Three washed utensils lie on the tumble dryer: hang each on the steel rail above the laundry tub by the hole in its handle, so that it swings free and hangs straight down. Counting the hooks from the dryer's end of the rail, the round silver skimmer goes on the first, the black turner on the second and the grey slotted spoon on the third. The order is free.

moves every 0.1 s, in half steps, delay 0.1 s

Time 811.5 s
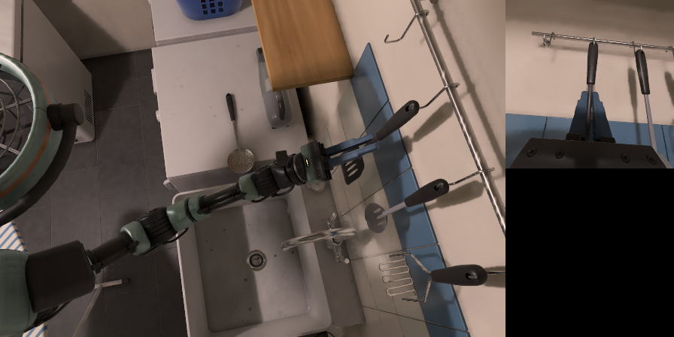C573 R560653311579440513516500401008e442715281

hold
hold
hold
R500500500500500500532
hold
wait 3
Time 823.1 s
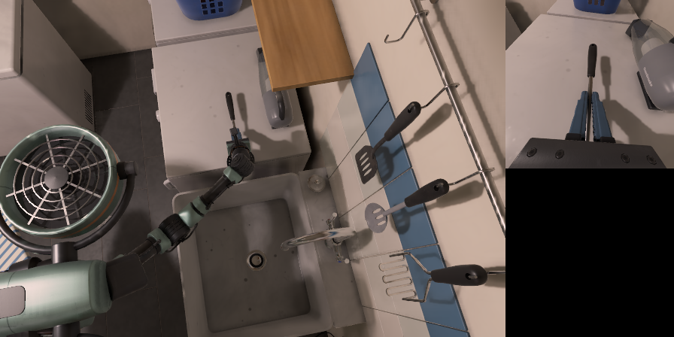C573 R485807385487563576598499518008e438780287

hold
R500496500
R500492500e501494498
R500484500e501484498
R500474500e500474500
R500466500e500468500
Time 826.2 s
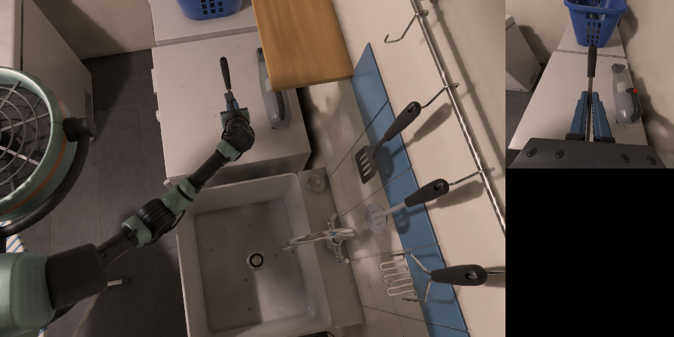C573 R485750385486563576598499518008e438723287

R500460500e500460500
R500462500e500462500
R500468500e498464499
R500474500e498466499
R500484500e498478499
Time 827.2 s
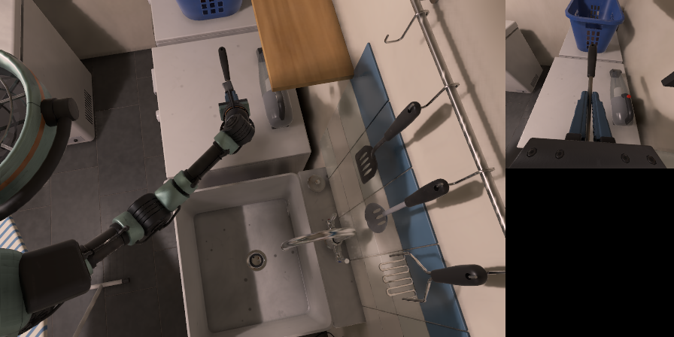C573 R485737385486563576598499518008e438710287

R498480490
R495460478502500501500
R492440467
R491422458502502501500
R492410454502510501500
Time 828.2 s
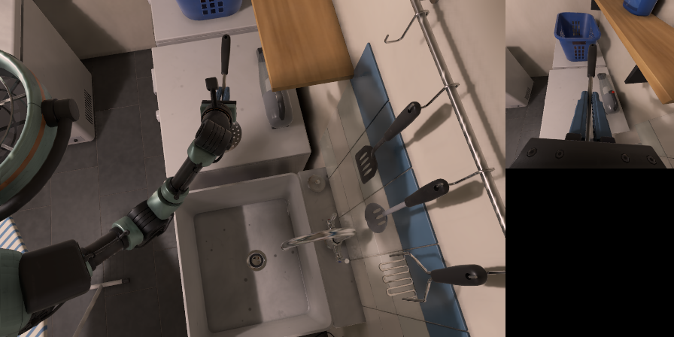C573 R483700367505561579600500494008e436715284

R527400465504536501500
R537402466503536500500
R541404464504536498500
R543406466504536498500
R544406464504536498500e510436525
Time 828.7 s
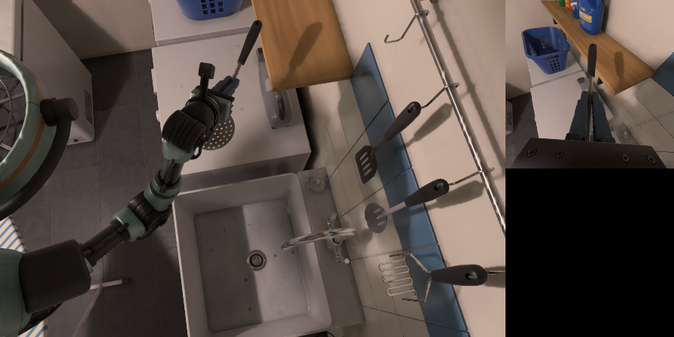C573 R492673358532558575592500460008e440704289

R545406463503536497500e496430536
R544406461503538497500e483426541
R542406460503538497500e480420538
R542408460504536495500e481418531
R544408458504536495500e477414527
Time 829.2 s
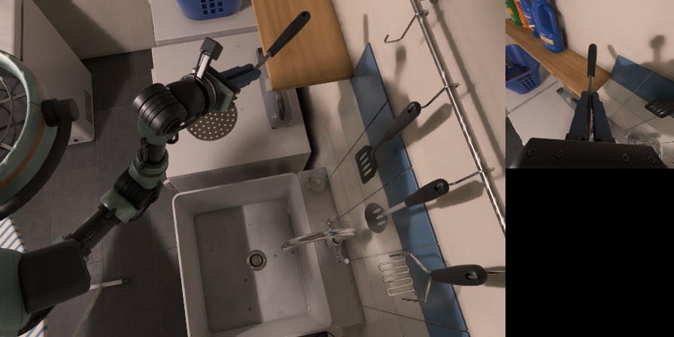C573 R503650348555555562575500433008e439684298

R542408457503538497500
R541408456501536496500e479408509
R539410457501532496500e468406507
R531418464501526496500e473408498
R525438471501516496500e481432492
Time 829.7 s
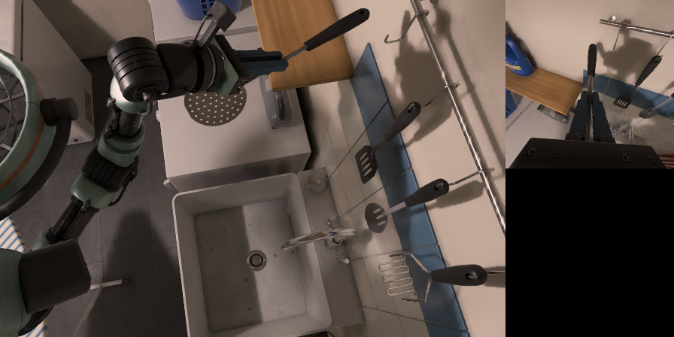C573 R515623335575553540546501411008e433658302

R516460482e488454492
R509480492e494476495
hold
hold
hold
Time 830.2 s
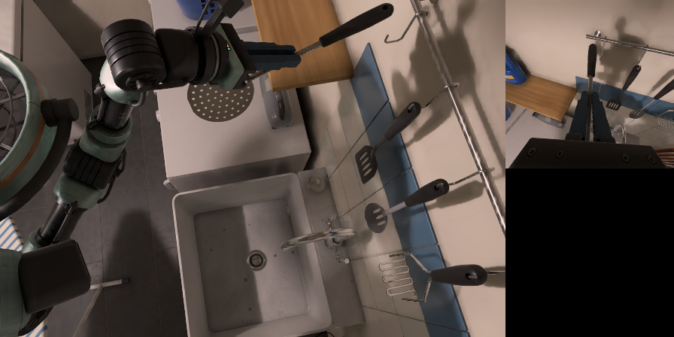C573 R518615332578552536542500409008e431647300

hold
hold
R507504482
R513510466500502500500
R513516469e502512504
R508520481e491512511
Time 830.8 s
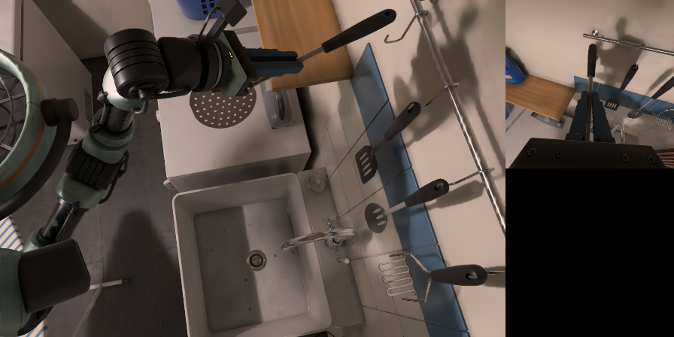C573 R519616328578551536542500409008e432648300

R502522491e490516512
R501524498
R502526501
R501524498
R500514500
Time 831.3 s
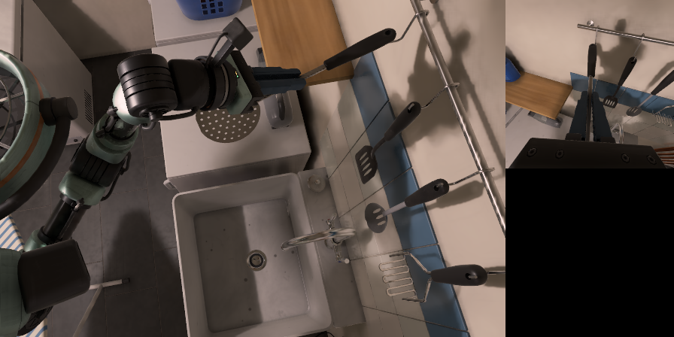C573 R521623326578551536541500409008e430653302

hold
hold
hold
R502512504504502493500
R504526511507506482500
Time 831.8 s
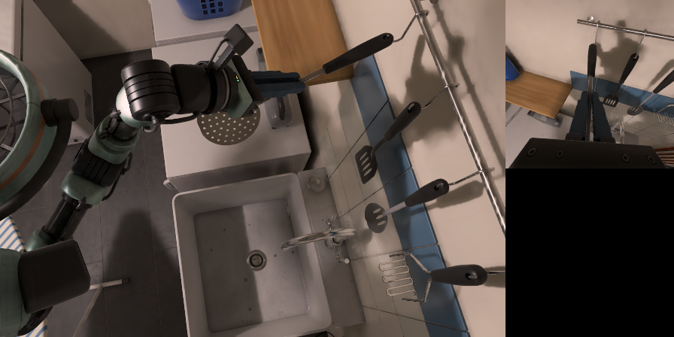C573 R521625326578552536541500409008e430655303

R504536517510510477500
R506540518511512472500
R510542519510512469500
R513540519510512469500e465596507
R516538519510512469500e458584503
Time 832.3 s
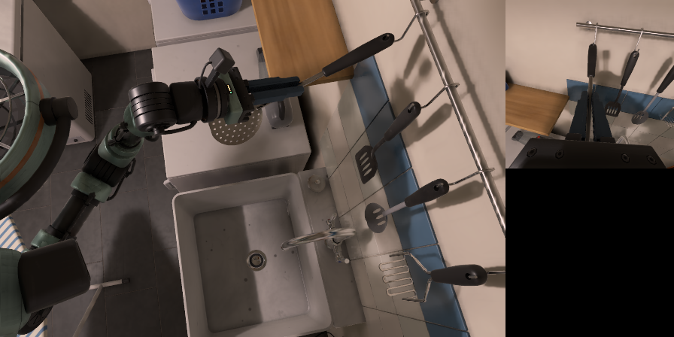C573 R522633329589532533534500406008e423679308

R518538518510512469500e460576497
R521536518509512468500e463564494
R525534517509512468500e452538504
R528532516506512468500e443506514
R528530516506510468500e452486516
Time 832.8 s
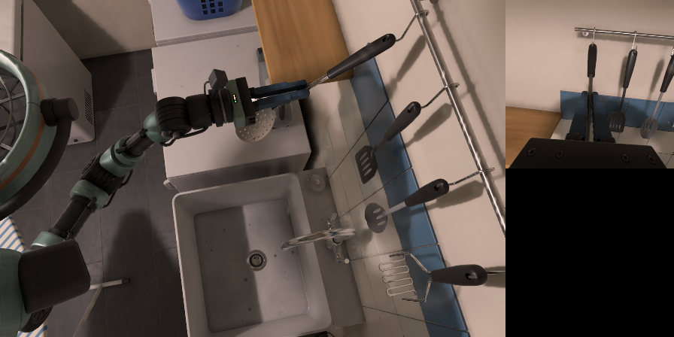C573 R528645335597498522522501403008e412697309

R529526515506506468500e478490507
R533526510506504468500e507502498
R538522509505502467500
R538520509505500467500
R540516508506498468500e562514477
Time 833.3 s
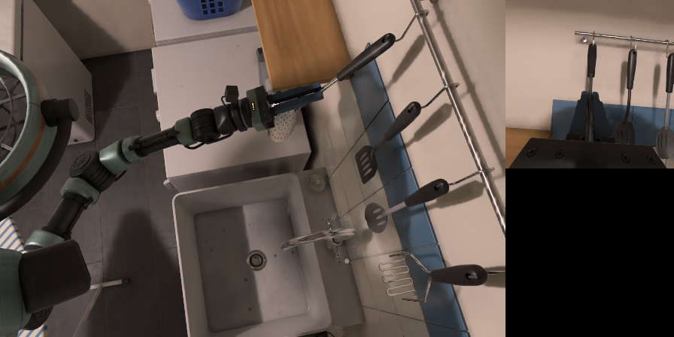C573 R538653339593468516517500401008e408696310

R543514508506498468500e578514467
R543512505506500468500e589504461
R543510505505500470500
R533508505502500476500
R525506505502498483500
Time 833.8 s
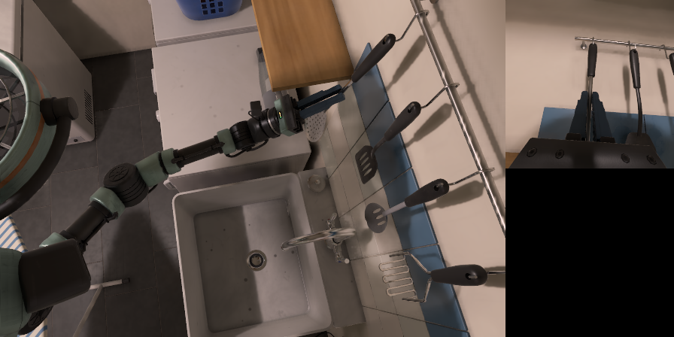C573 R549658340579440513517500401008e430697301

R516502506502498489500
hold
hold
hold
hold
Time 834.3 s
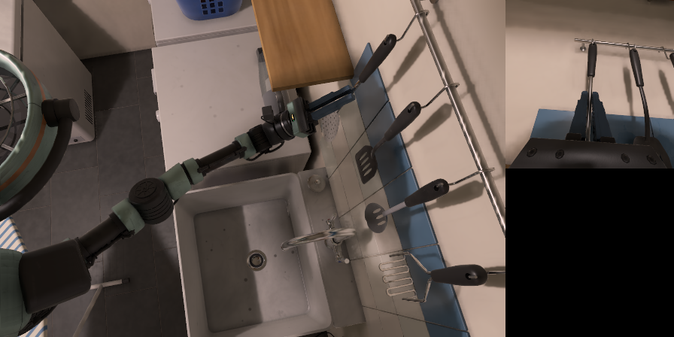C573 R553659341573433512517500401008e445690291

hold
R500500500501500498500
R499500502
R500500500
hold
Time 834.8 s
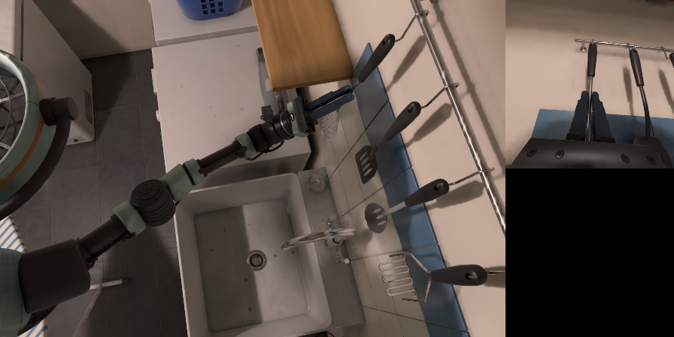C573 R553659341573433512517501401008e447689289

hold
R500498500500500500532
hold
R500500500
hold
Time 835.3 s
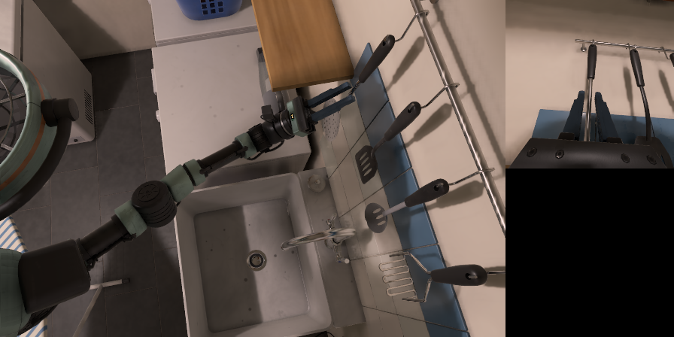C573 R553659341573433512517501401027e447688289

hold
hold
R500500500500500500505
R490504499
R477506496
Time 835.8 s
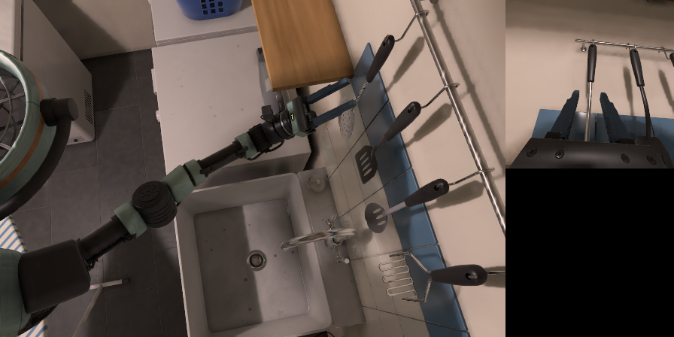C573 R553659341573433512517501401041e448688289

R461508496500500500510
R444510491
R430514487500500500510
R422514483
R421514482501502498510e418564500
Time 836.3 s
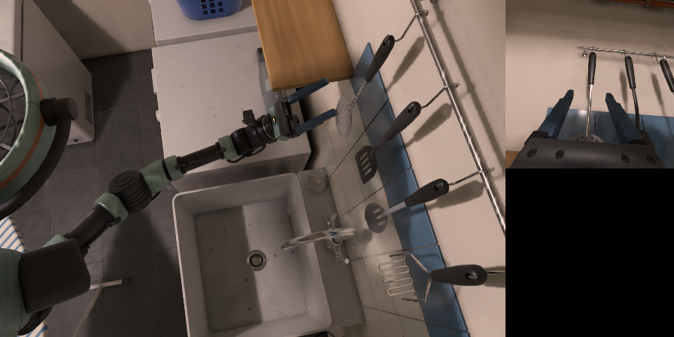C573 R541662340573433513518500402065e426704300

R423514482e427564487
R428512483501502498505e438556481
R442508487e453542481
R462506491e471528485
R483504496
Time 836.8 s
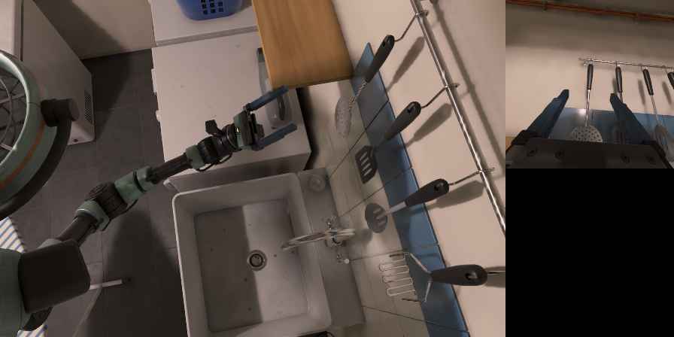C573 R521666336573433512517500401080e406720297

hold
hold
hold
hold
hold
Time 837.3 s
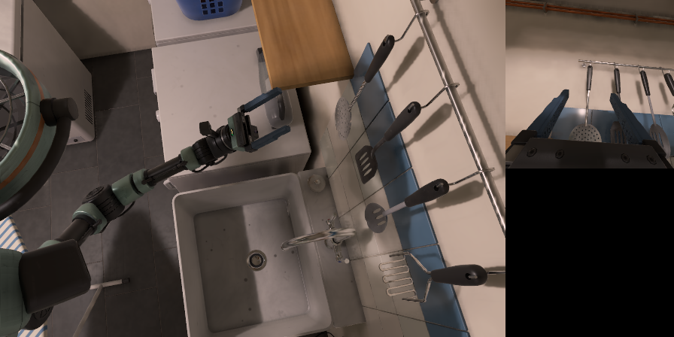C573 R518666335573433512517501401080e405722296

hold
hold
hold
hold
hold
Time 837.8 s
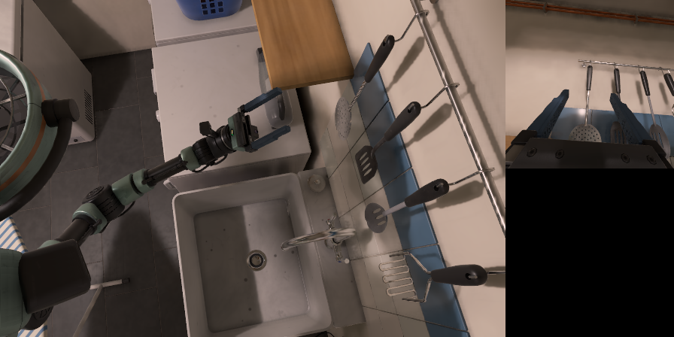C573 R519666335573432512517501401080e405722296

done
